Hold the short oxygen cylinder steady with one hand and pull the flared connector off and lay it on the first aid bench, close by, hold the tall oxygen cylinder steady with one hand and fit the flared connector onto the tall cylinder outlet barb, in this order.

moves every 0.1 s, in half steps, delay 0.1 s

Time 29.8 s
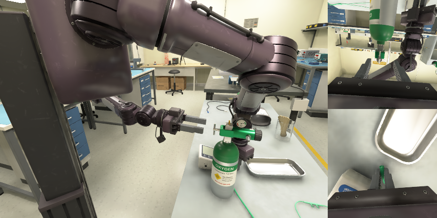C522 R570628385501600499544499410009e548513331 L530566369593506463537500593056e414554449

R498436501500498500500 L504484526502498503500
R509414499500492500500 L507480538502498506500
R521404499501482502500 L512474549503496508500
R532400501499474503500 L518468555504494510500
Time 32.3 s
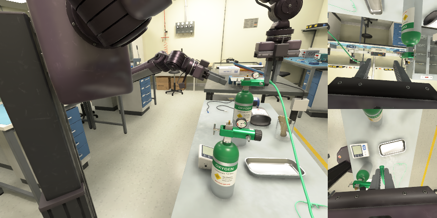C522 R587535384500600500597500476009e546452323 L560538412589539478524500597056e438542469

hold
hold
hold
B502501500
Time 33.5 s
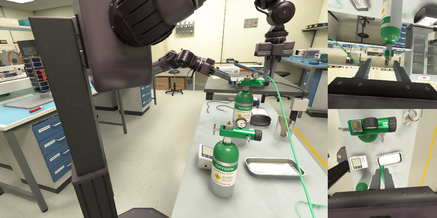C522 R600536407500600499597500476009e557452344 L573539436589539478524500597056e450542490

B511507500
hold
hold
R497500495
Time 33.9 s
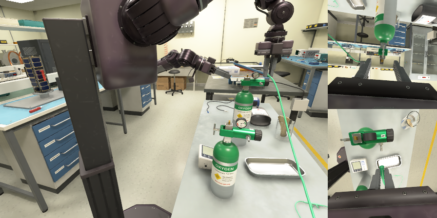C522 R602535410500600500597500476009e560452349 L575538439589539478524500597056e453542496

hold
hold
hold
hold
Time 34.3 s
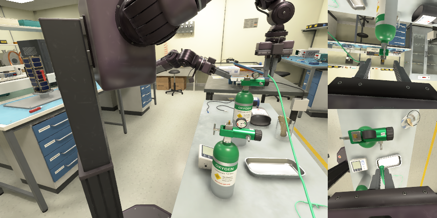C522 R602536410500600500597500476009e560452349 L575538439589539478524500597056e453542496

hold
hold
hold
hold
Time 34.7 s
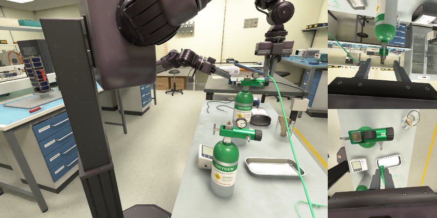C522 R602536410500600500597500476009e560452349 L575538438589539478524500597056e453542496

hold
hold
hold
R498500508498500497500 L508502497
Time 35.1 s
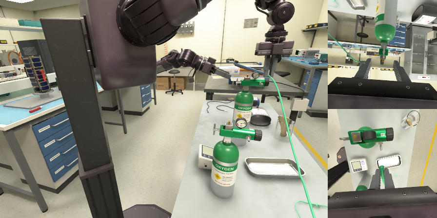C522 R602536410500600500597500476009e560452349 L575538439589539478524500597056e453542496

R500506519494500494500 L523510495
R504528526492500495500 L546520490
R508548524494500494500 L564528488
R506548513497500495500 L573530485
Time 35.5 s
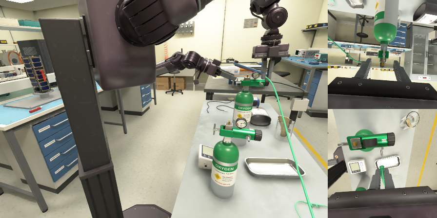C522 R603540414503600495597496476009e561453355 L583542437589539478524500597056e458543494

R500536500 L571530481
R497522495 L555522482
R497510495 L535514485
R496502498 L519508493
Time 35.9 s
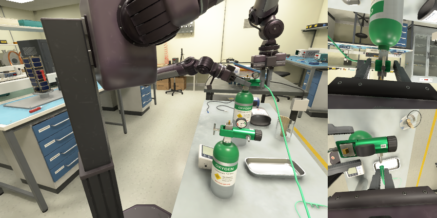C522 R604548415505600495597494476009e562457358 L598548434589539478524500597056e468543487

L509504499
hold
hold
L497500499
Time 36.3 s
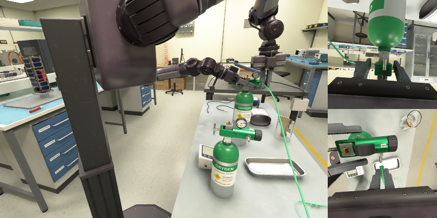C522 R604548415505600495597494476009e562457357 L600549433589539478524500597056e471543485

hold
hold
hold
L497498502500500500460
L497498502500500500460
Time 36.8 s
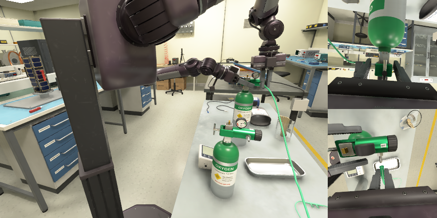C522 R604548415505600495597494476009e562457358 L600549433589539478524500597056e471543485

L497498499500498500460
L497498499
hold
L497498499499502498460
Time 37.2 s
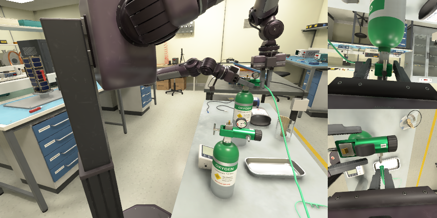C522 R604548415505600495597494476009e562457358 L600549433589539479523500597048e471543485

L497498499499502498467
L497498499500500500500
hold
R496498500
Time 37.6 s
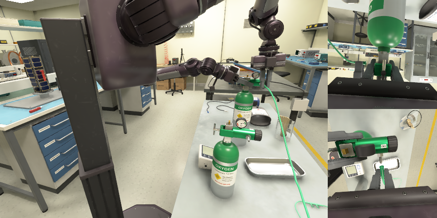C522 R604548415505600495597494476009e562457358 L600549433589539478524500597033e471543485

R497498502498500501500
R497498507496500500500
R496498509
R497498514
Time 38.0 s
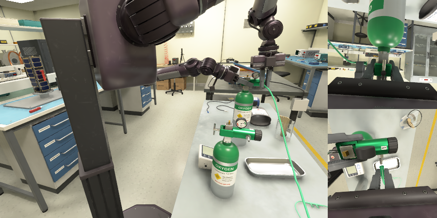C522 R604548416505600493597494476009e562457360 L600549433589539478524500597033e471543485

R501498516
R502498518
R502498522 L496498498
R502498529 L495500492
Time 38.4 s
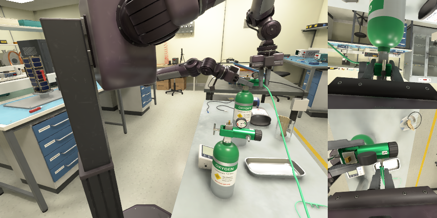C522 R605548419505600492597494476009e562458364 L600549434590539479523500597033e471543485

R501500532 L494498490
R501500532 L494498487
R500500531 L492500479
R499502529
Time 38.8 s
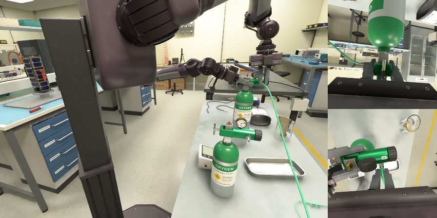C522 R606547423504599490597493475009e560459370 L600549435590539482519501598033e471543485

R500502526 L491500475
R498502523
hold
R495502515
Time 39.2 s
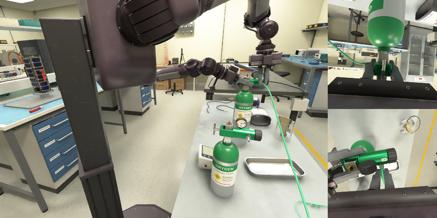C522 R607547424504599490597493476009e560460372 L600549435591539483518501598033e471543485

R494502509 L491500478
R490502499 L493500481
R489500490 L494500487
R490500488 L496500493
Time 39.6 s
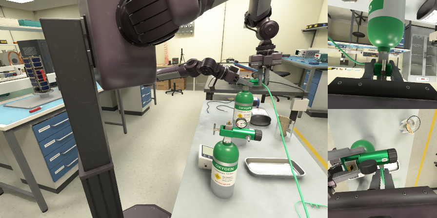C522 R606548422505600492597493476009e561459369 L600549434590539481521500598033e471543485

R491500489
hold
R493500497
R496500500
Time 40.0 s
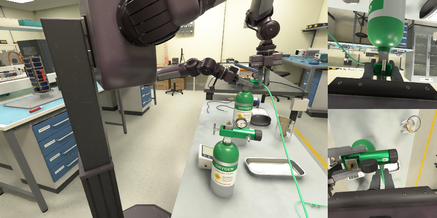C522 R605548421505600493597493476009e561458365 L600549433589539478524500597033e471543485

R497500502
hold
hold
R494500499498500501517 L496498500500498500523
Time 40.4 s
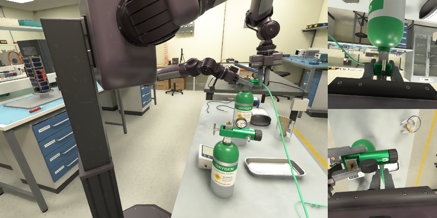C522 R606548422505600493597494476009e561459366 L600549433589539478524500597033e471543485

hold
L497498499
R494500499500500500500 L497498499500500500500
L497498499
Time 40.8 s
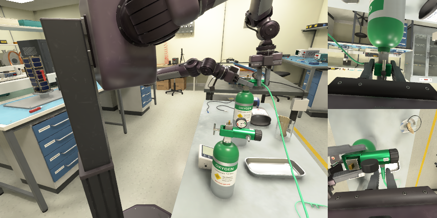C522 R605548422504600492597494477023e561459367 L600549433590539478523500597047e471543485

L497498499
hold
R497494499 L494496499
R497486499 L489494502
R496474500 L482492505
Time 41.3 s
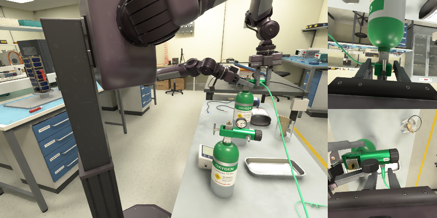C522 R605547422504600492597494476026e561459367 L600549433590539478524500597056e471543485

R494460502 L471488506
R493436504e480466517 L453478511e473498524
R492416505e470452524 L434468516
R491406508e463450531 L424448517
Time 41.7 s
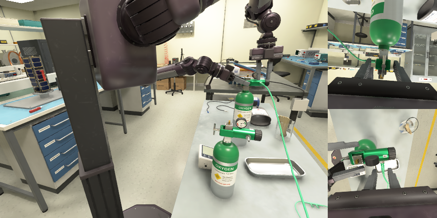C522 R605539422504600493597494476026e559454367 L594546435590539478523500597056e466543488

R490408506e460456534 L424434517
R493430504e465468531 L442430513
R498458501e476480525 L460434508
R501482497e487492517 L479450504
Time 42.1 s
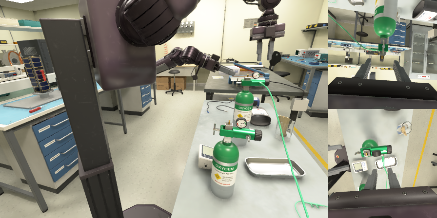C522 R604520424505600492597494476026e551443372 L578533438590539478523500597056e458542495

L489470502
L494484499
R496500498
hold
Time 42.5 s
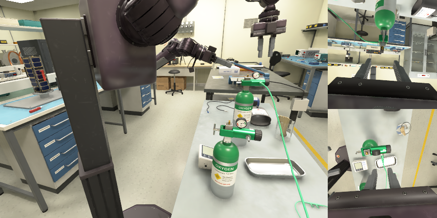C522 R604518424504600492597494476026e549441373 L575526439590539478523500597056e460540496

hold
hold
hold
hold
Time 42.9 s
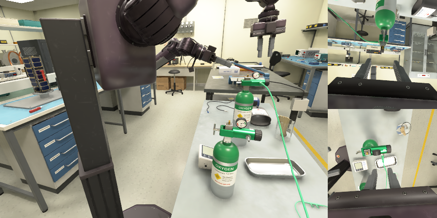C522 R604518424504600492597494476026e549441373 L575525439590539478524500597056e460540495

hold
hold
hold
hold
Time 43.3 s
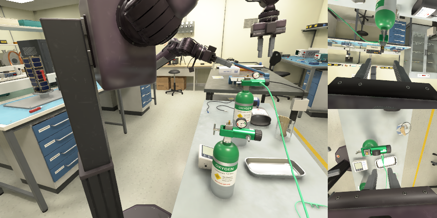C522 R604518424504600492597494476026e549441373 L575526439590539478524500597056e460540495

hold
hold
hold
hold
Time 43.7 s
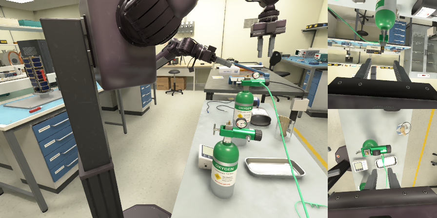C522 R604518424504600492597494476026e549441373 L575526439590539478524500597056e460540495

done
